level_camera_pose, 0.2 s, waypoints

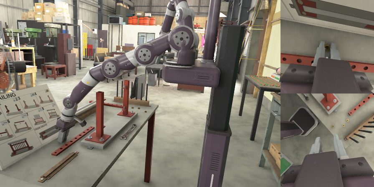R 117 133 1517, -26 94 -22, -65 0 76, 33. L -379 510 980, -26 96 9, 32 0 95, 16. Base. Camera 527, 1 24 97, 100 -5 0
R529533629474594478435500576033 L405627495474596509532500595016 B500500500

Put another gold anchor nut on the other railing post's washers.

R525542631474595480440501580037 L409622492478597511548501587000
